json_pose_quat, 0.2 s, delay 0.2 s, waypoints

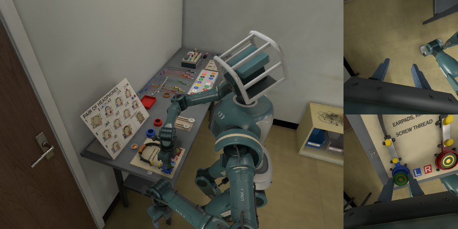R 347 113 53, 0 0 -100, -26 -96 0, 38. L 304 400 66, 1 1 -100, -59 -81 -1, 57. Base. Camera 177 812 950, 16 -76 -62, -98 -20 0
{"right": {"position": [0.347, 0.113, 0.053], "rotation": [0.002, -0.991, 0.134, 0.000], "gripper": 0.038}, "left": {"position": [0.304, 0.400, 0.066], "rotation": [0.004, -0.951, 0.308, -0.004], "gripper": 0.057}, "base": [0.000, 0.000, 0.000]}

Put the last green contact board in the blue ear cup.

{"right": {"position": [0.348, 0.113, 0.051], "rotation": [-0.001, -0.991, 0.133, 0.000], "gripper": 0.032}, "left": {"rotation": [0.000, -0.951, 0.308, -0.006]}, "base": [0.000, 0.000, -0.001]}
